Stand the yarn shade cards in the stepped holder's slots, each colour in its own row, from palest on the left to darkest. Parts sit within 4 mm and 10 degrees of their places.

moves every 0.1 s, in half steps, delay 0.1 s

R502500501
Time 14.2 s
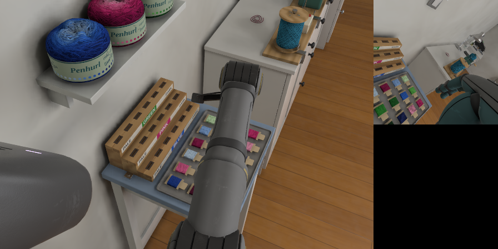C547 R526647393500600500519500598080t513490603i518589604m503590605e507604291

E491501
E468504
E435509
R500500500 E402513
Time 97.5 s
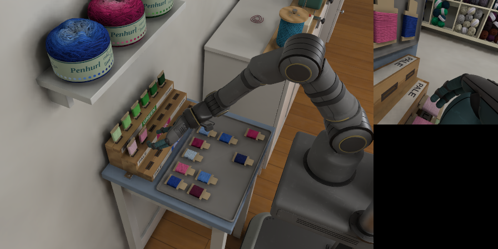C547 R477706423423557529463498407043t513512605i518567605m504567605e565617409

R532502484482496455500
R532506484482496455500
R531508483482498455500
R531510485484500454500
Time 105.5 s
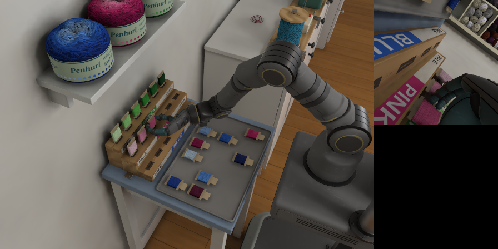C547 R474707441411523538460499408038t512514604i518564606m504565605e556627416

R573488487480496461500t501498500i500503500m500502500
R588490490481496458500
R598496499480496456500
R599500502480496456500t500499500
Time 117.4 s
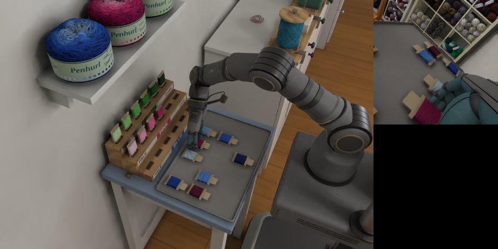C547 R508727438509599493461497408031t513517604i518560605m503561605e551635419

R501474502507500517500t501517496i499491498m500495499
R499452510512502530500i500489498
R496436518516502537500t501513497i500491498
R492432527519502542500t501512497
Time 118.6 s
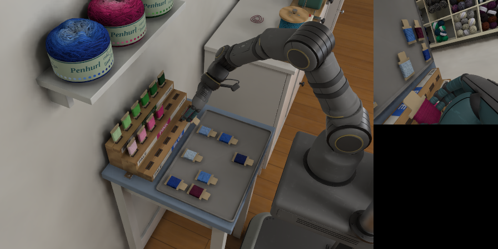C547 R501704451452585520459498409030t513518604i518560605m503561605e569616417

R475474537520500544500
R473480538520500544500
R470486537520500544500
R470494537520500544500
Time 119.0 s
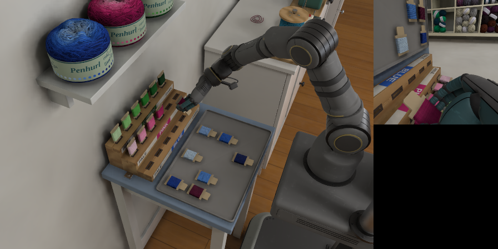C547 R496699457434570528460499408030t513518604i518560605m503561605e570616418

R468500534520500544500
R467506532522500543500
R466514530520500544500
R467522527520500544500
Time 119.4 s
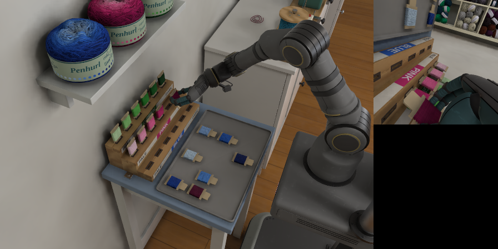C547 R491698462419548534460499408030t513518604i518560605m503561605e567620422

R470526521518502540500
R478524514517502534500
R489516509511502524500t500513497
R495510503
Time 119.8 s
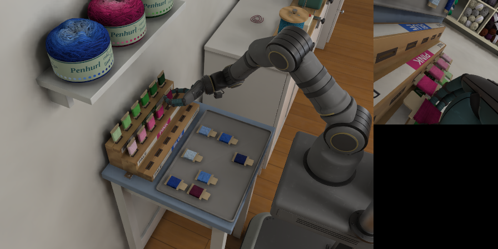C547 R485701467411525539460500408030t513518604i518560605m503561605e561627428

R499504503503500505500
hold
hold
hold
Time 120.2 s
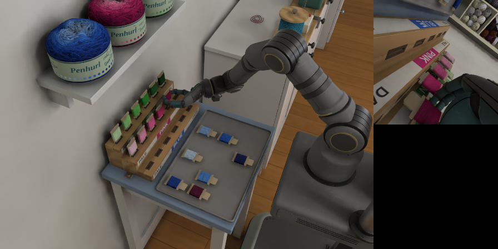C547 R485702467410518539460500408030t512518604i518560605m503561605e560630430

R500502500501500502500
R499506498502500503500
hold
R500506500
R500506500501500502500
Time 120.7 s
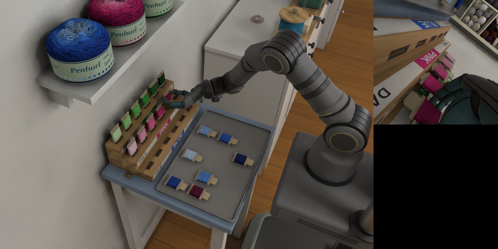C547 R484703467410517540460500408030t512518604i518560605m503561605e559630430

R500508500
R500508500
R500508500
hold
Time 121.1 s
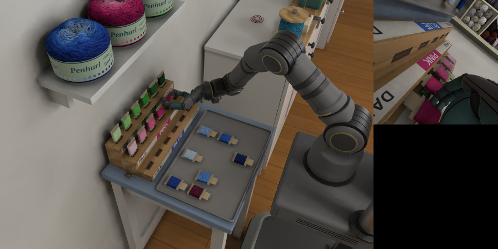C547 R484704467410516540460500408030t512518604i518560605m503561605e558631431

hold
hold
hold
R503508501
R503516501t500510498i500494499m500496499
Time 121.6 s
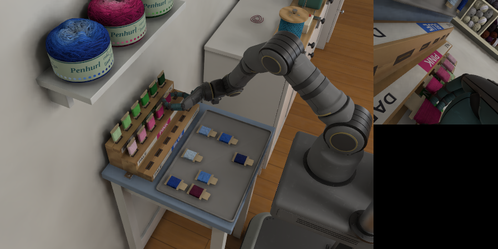C547 R484705467410516540460500408030t512518604i518560605m503561605e558632431

R501516502t500503500i500498500m500499500
R500510500t500499500i500501500m500501500
R500504500t500499500i500501500m500501500
R502500499499500498500t500499500i500502500m500502500
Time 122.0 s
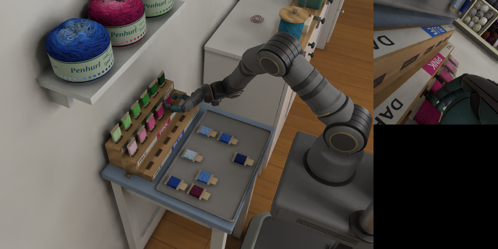C547 R485707467410516540460500408032t512516604i518561605m503562605e557633432

R508498498496500493500t500498500i500502500m500503500
R517494493493500488500t500497500i500503500m500503500
R531492481487500477500
R543490467483498466500i500502500m500502500
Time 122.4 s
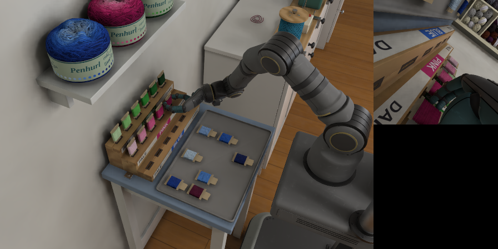C547 R486707466410519539460500408036t512515604i518563605m503564605e558632431

R551490451480498461500t501498500i500502500m500502500
R552490437478498457500i500502500
R546494422480496456500
R539498414480496456500t500499500m501501500
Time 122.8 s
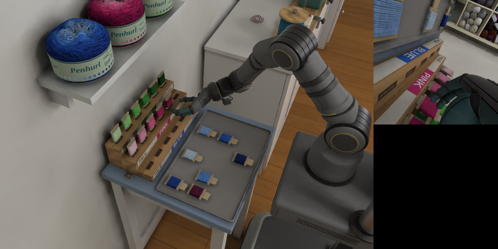C547 R495706457417544535461498408041t513512604i518566605m503567605e566620423

R533502411480496456500
R528504409479496454500
R522506408479498454500
R518508408479498454500
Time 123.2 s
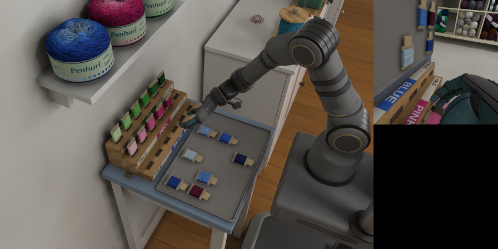C547 R501708442431568526462498407042t513512604i518567605m504567605e573613415

R515510407480500456500
R513512408480502456500
R512514406480502456500
R510514407480504456500
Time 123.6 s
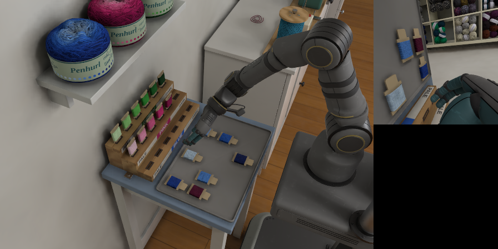C547 R503710428448583519461497408042t513512604i518567605m504567605e576611411

R508516407480504456500
R506518408478504455500
R504522409478506455500
R505524410478506455500e463520470
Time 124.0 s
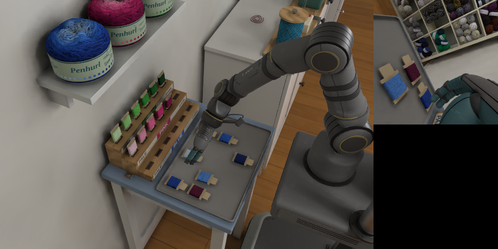C547 R506713412471595509459497409043t513512604i518567605m504567605e575611407

R504526416478504457500
R502528426478504457500
R500528443482502464500
R499526462486502471500
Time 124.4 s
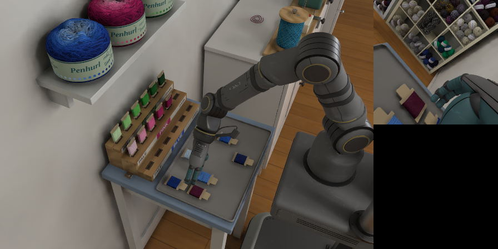C547 R507717397496600498456496411043t513512604i518567605m504567605e568615402

R499518482490502483500
hold
R500502500
hold
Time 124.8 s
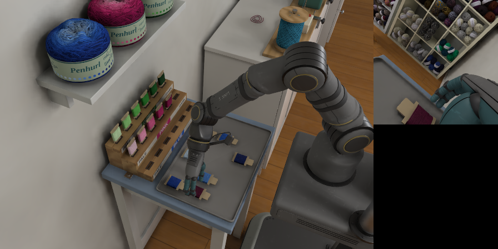C547 R507721392509599491454496411043t513512604i518567605m504567605e563619401

hold
R498514501
R497528499501500502500t500503500i500497500m500497500
R497536499t500505500i500495500m500495500
R498534501t500505500i500495500m500495500
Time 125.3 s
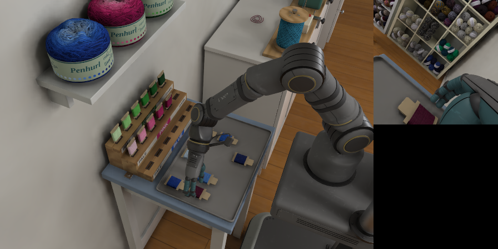C547 R507723391509599491454496411042t513512604i518566605m504567605e561620401

R498522501t500505500i500495500m500495500
R501512502t500504500i500496500m500496500
Rt500505499m500499499
R501504502t500511498i500494499m500497499
